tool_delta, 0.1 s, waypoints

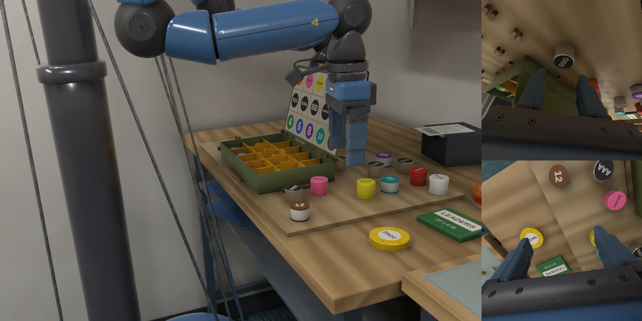R 169 239 767, 0 100 0, -9 0 100, 94. L 175 290 1208, -24 89 -40, 87 1 -50, 46. Base. Camera 376, -2 31 95, 100 6 0

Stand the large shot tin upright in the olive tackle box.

R500500499 L497503515501499503500 B500500500
